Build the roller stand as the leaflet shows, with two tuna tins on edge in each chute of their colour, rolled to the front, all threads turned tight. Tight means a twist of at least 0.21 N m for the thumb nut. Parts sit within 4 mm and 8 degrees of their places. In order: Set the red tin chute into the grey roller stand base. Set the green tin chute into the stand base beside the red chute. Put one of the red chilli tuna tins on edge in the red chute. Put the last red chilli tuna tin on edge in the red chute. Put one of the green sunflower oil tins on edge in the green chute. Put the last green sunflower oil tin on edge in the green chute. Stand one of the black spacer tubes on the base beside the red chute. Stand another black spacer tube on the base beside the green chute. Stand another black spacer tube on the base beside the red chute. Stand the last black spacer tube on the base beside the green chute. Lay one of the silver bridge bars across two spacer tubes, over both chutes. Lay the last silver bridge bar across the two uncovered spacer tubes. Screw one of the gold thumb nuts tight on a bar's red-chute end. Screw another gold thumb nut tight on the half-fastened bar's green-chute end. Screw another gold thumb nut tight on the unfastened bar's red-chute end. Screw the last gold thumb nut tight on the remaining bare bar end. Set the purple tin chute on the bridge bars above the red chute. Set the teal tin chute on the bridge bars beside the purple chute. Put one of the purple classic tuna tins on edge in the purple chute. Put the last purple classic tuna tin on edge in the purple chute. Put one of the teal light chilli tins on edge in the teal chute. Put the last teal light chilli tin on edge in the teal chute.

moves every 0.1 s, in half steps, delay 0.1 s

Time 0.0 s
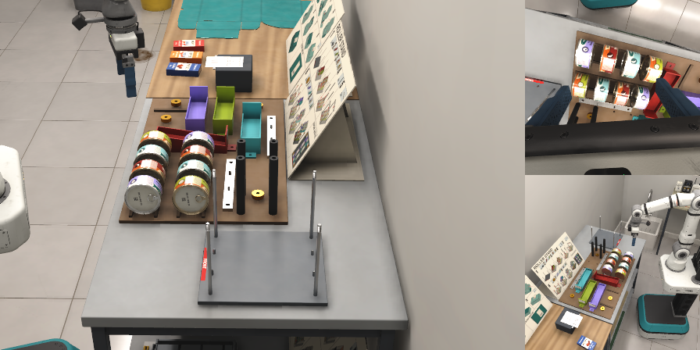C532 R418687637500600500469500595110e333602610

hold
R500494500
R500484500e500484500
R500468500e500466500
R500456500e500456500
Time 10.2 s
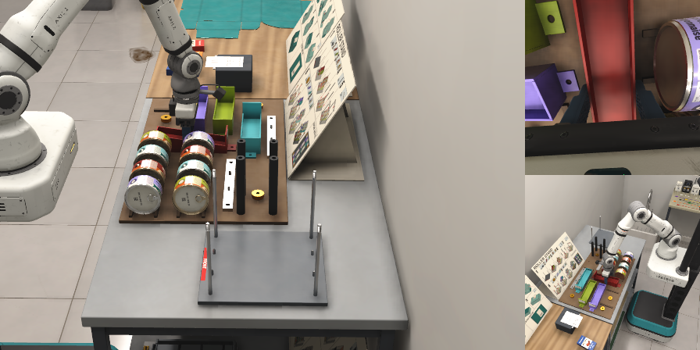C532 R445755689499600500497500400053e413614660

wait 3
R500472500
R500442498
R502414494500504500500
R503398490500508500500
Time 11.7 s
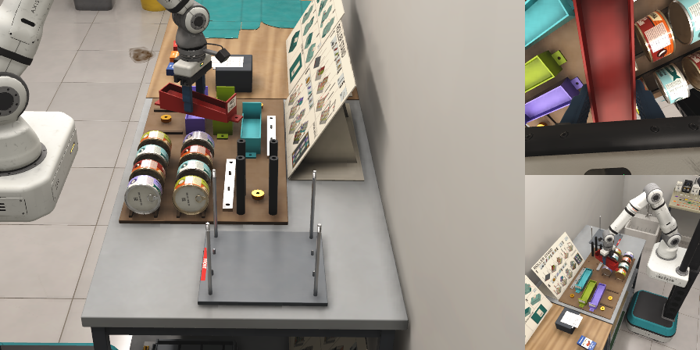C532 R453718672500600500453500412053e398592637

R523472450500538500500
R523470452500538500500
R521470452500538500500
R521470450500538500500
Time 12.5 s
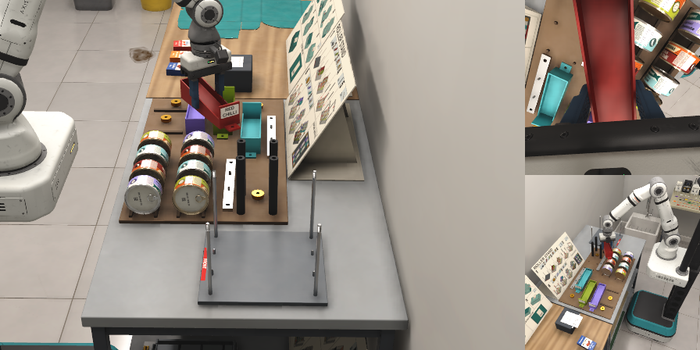C532 R462706651500600500412500452053e396588625

R521478450500538500500
R523480452498538500500
R521484452498538500500
R521486450500538500500
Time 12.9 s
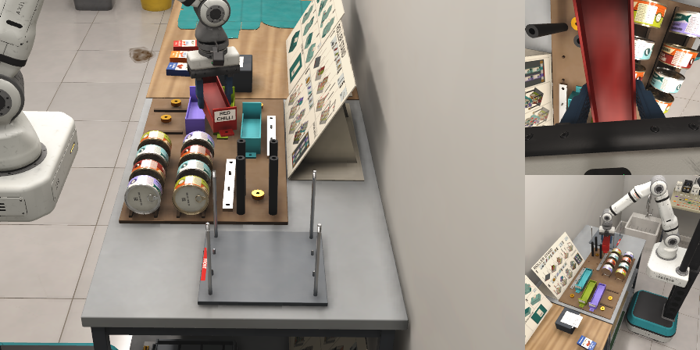C532 R467702640499600500402499480053e396587621

R521486450500538500500
R521488450500538500500
R521492452500538500500
R523492452500538500500
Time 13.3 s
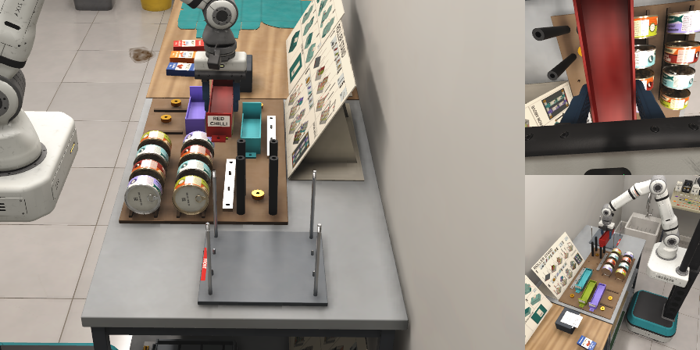C532 R472699629499600501400499509053e397588617

R521494450498538500500
R521496450498538500500
R521498450500538500500
R521500450500538500500
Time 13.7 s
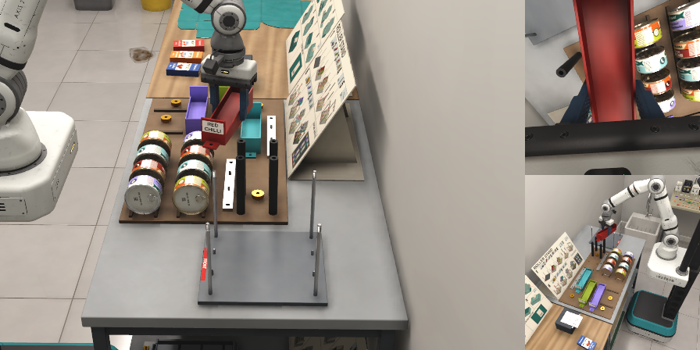C532 R476698619499600500407499537053e400589613

R523502450500538500500
R521504450500538500500
R521506452498538500500
R521508452498538500500
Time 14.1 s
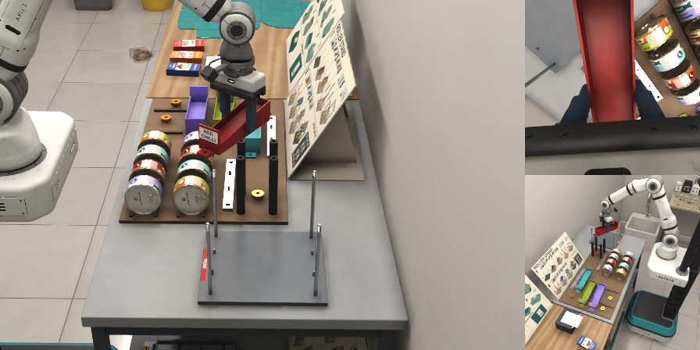C532 R481699608499600501422499562053e404591609

R521508450500538498500
R521508450500538498500
R521508450500538500500
R521510452500538500500
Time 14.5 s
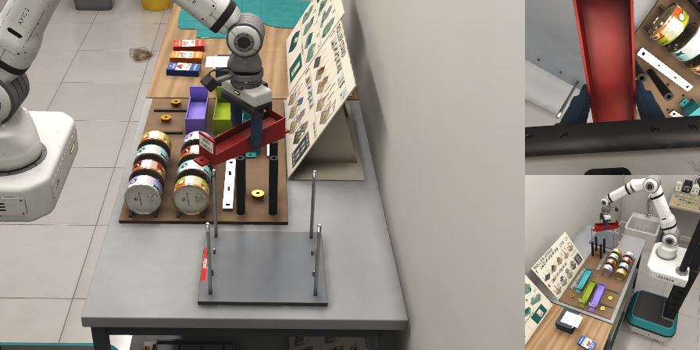C532 R486701597500600500443500582053e409594605

R523508452500538500500
R521508450500538500500
R519508451498538500500
R521512450498538500500
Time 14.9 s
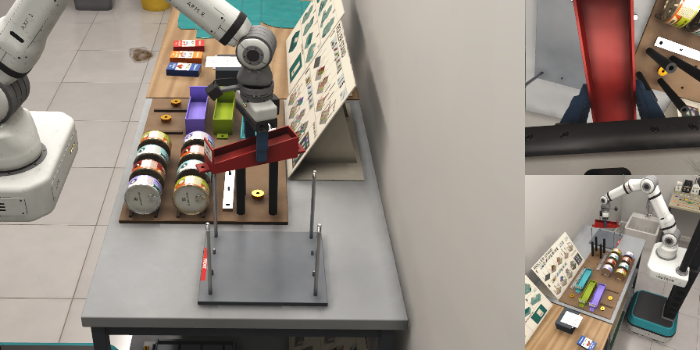C532 R491703587499600501469499595053e413598600

R521526452500536500500
R519544455500534498500
R516564465500528498500
R509580479500518500500
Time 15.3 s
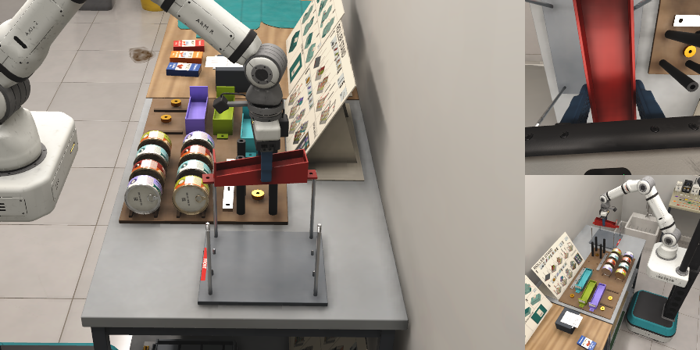C532 R495710577500600500495500600053e420604594

R503588490500508500500
R500590496
R498586500
R498580500
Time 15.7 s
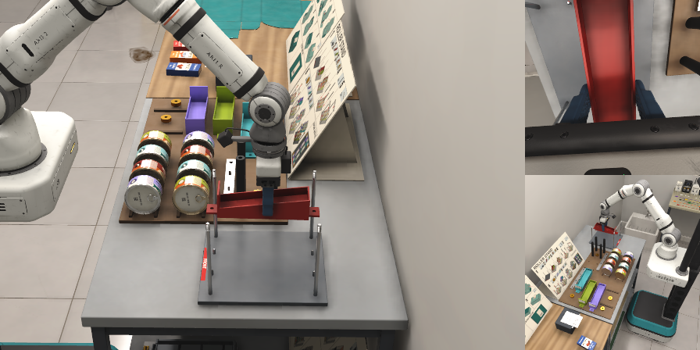C532 R496730575499600501501499600053e428613592

R500558500
R500534500
R498516500
R498508500
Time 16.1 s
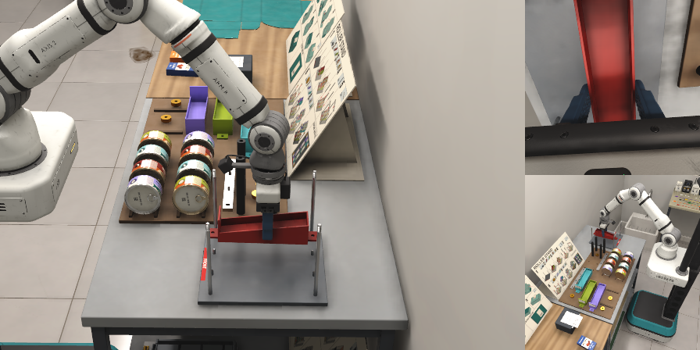C532 R496741575500600500501500600053e432618591

R500504500
hold
hold
hold
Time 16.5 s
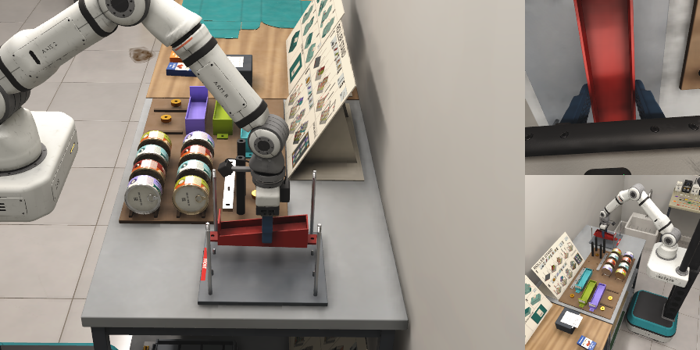C532 R496742575500600500501500600053e432619591

hold
R500518502500500498500
R502536504
R502538504500500498500
R502528504
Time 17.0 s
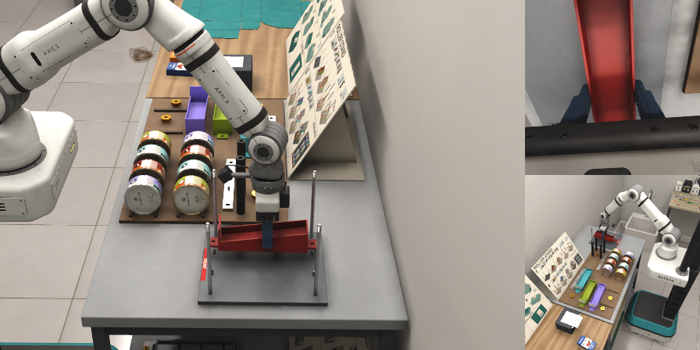C532 R497748575501600500501500600053e435622590

R500520502500500498500
R500516500
R498516500
R500514500
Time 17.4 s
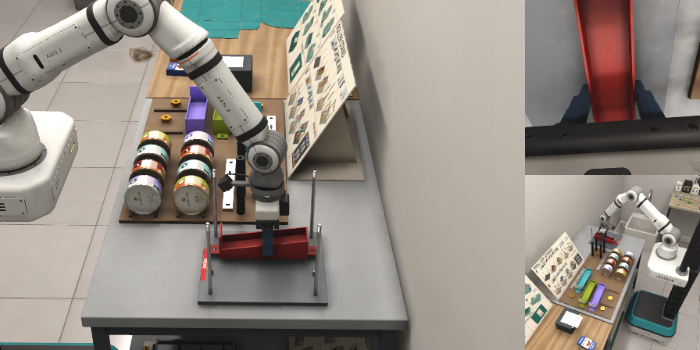C532 R497752576501600500501500600053e436624590

hold
R500502500
hold
hold
R500500500
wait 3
R500500500500500500510
R500500500500500500505
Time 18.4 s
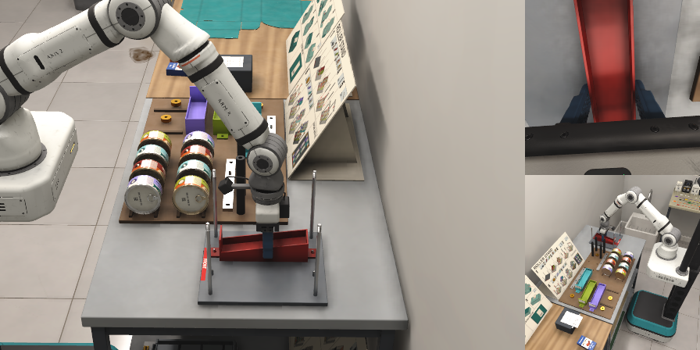C532 R497753576502600500501500600053e437625590

hold
hold
hold
hold
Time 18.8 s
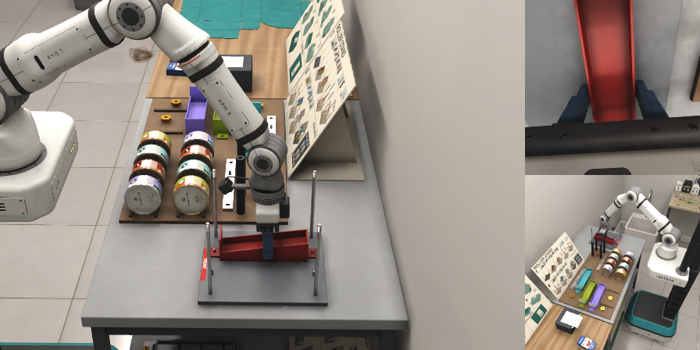C532 R497753576502600500501500600058e437625590

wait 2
R498474500
R498446500
R498418502
R498404506500502500500
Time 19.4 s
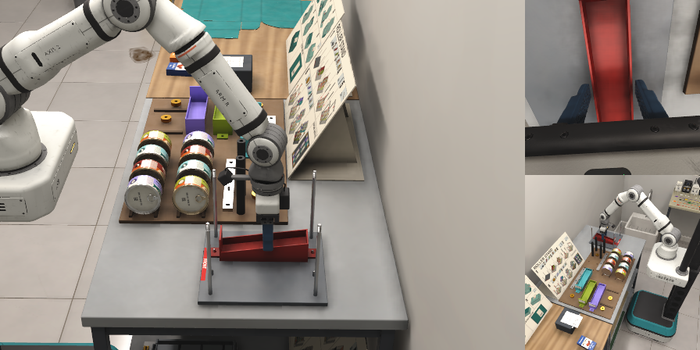C532 R497743576502600500501500600058e432619591

R497398520500508500500
R493402539500514500500
R486420563500520500500
R484438583500526502506
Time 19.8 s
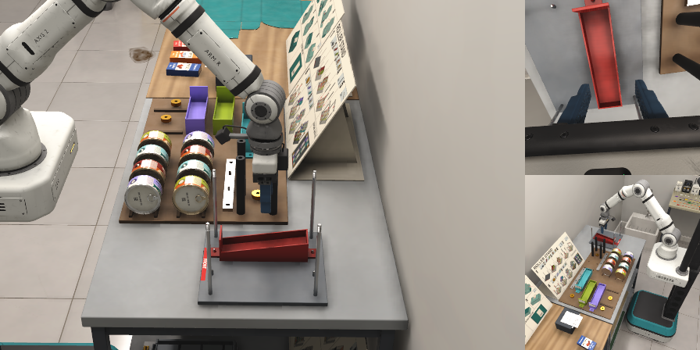C532 R495723584502600500511500599058e423606597

R483458595500530502500
R481472602502532500500
R479480604502532500500
R477480606502532502500
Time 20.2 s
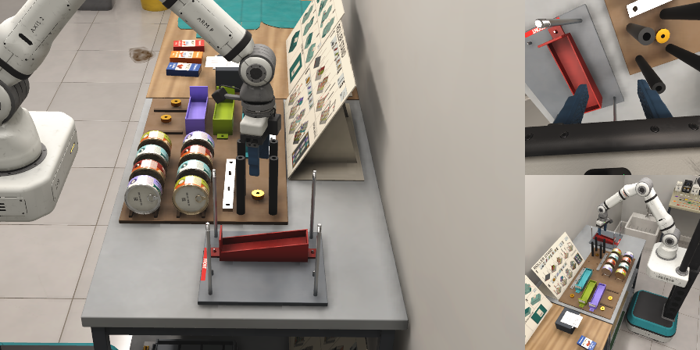C532 R491715605502600500534500594064e417600608

R479484606502534502500
R479488606502534500500
R479492606502534500500
R477496606502534502500
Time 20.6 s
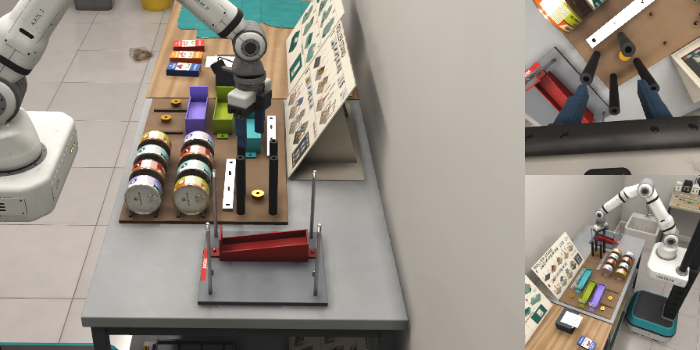C532 R486713628501600500557499582064e413597619

R477502606500534502500
R479508606500534500500
R479514606502534500500
R479520604502534500500
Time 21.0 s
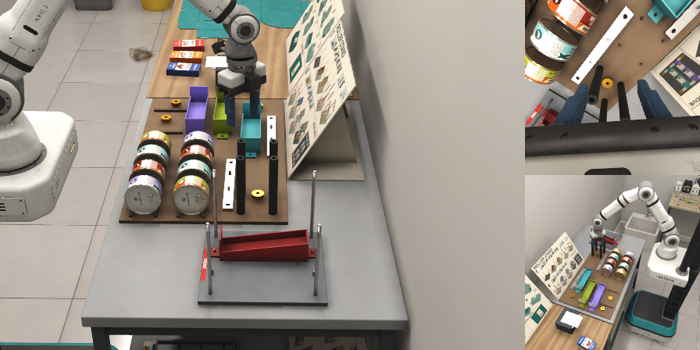C532 R481714651501600499576500565064e412598629

R479526604502532500500
R479530604502532500500
R479534600502532500500
R481538598502532500500
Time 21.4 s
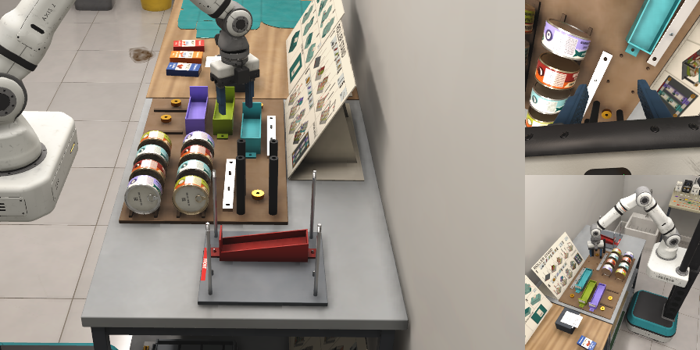C532 R476721674500600500589500545064e413603641

R481542598500532502500
R479544598500530502500
R481544598502530500500
R481542596502530500500
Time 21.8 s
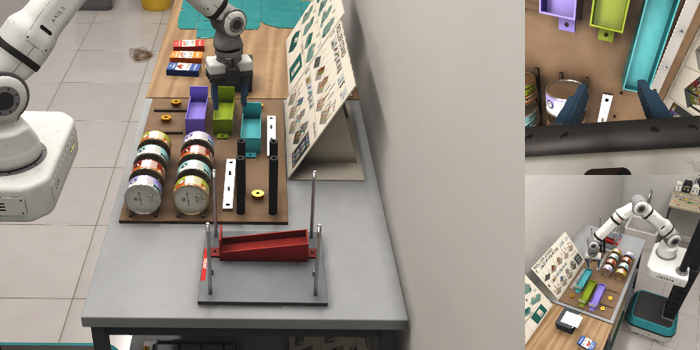C532 R472730695500600499597500523064e415611654

R481542594502530500500
R480540590502530500500
R485532571500524500500
R489522549500516500500
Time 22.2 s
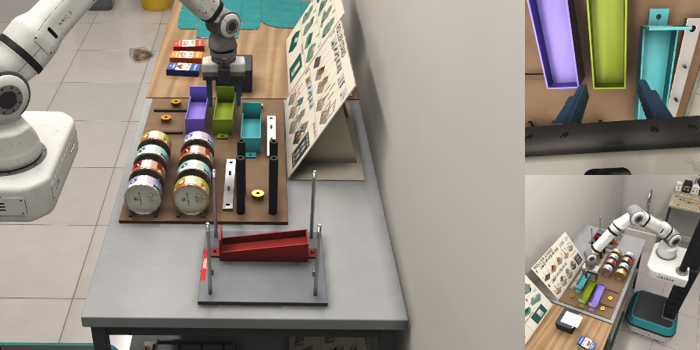C532 R468738714499600499600501502064e415621666

R496510524
hold
hold
hold
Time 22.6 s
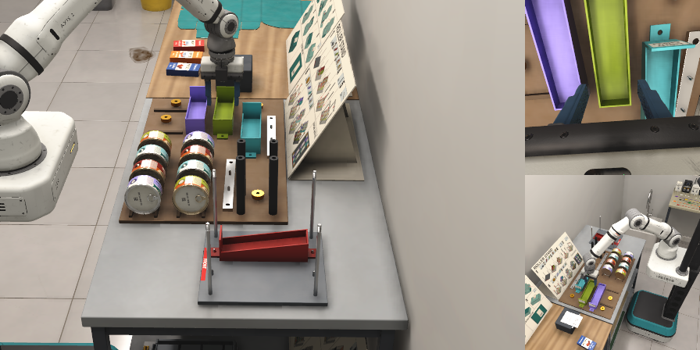C532 R467740717499600500600501499064e415623668

R499512516
R500526534
R499540544
R501546544
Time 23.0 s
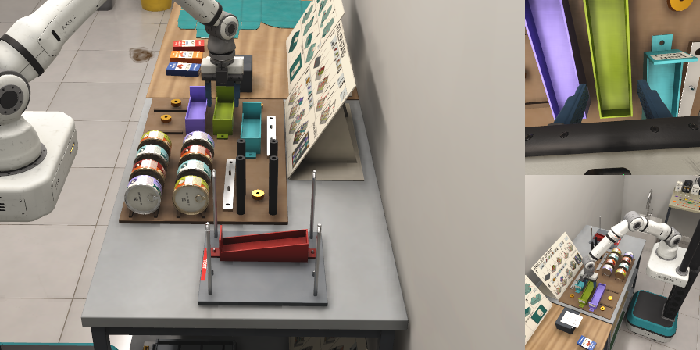C532 R467745723499600500600501499064e416628672

R500546528
R499540510
R500528502
R500518500
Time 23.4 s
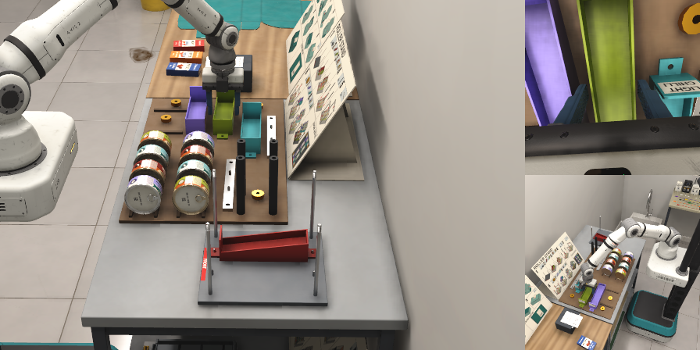C532 R467754727499600500600501499064e418636676

R500508500
hold
hold
R500498500500500500485
R500500500
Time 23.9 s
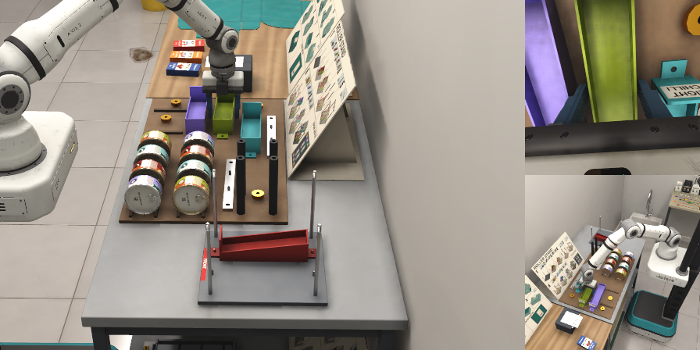C532 R467755727499600500600501499064e418636676

hold
hold
hold
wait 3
R500474500
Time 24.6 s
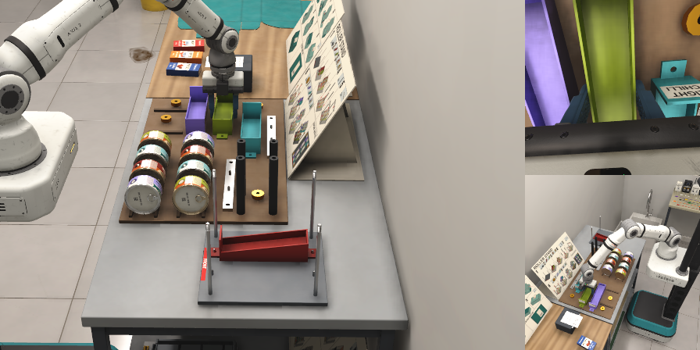C532 R467755727499600500600501499053e418636676

R500446498
R501416492500498500500
R503402482500496500500
R505402464500490500500
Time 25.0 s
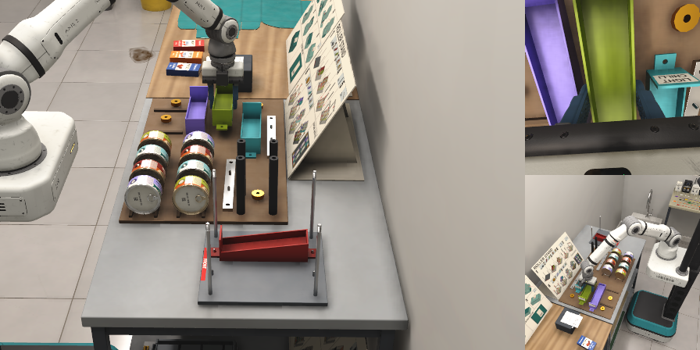C532 R467742726500600500600500500053e415626671

R508412443500484500500
R513432423500480500500
R516450409500476502500
R517464403500474502500
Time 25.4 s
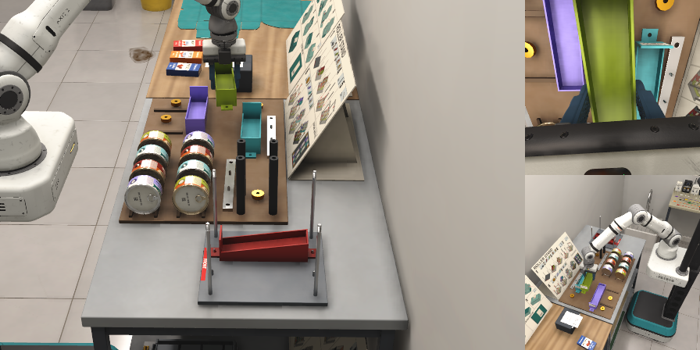C532 R470725712500600501599500513053e412612660

R517470399498474500500
R517472397498472498500
R517472397498472500500
R517474397500474500500
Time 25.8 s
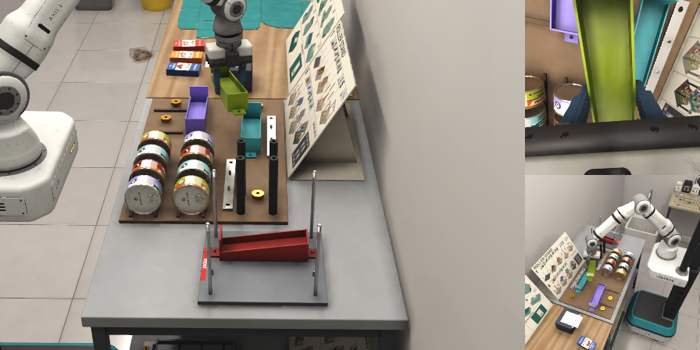C532 R474718690500600500594500533053e412604647

R517476397500474500500
R517476397498472500500
R517476397498472500500
R517478395500472500500
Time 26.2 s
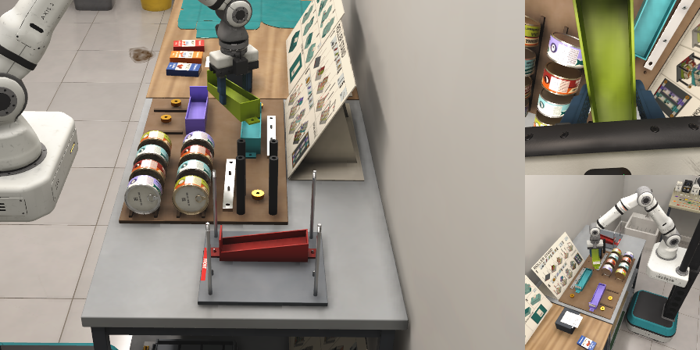C532 R477713667499600500586500552053e410599635

R519480394500472500500
R517484395498472500500
R517484397498472500500
R517486395498472500500
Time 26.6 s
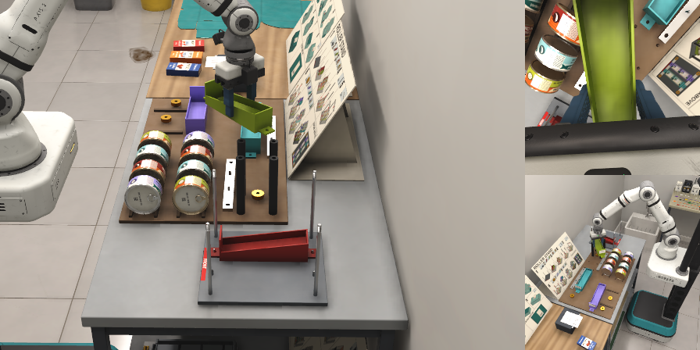C532 R482709642499600500571500571053e410596624

R516488393500472500500
R517488395500472500500
R517490395498472500500
R519492394498472498500
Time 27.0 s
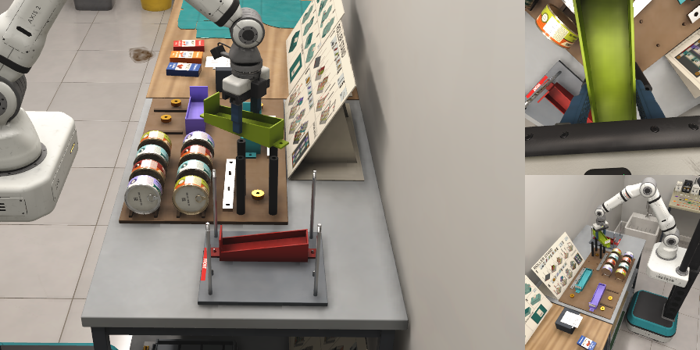C532 R485707621499600501557500582053e411595614

R519494394500472498500
R516496393500472500500
R516498393498472500500
R517498395498472500500
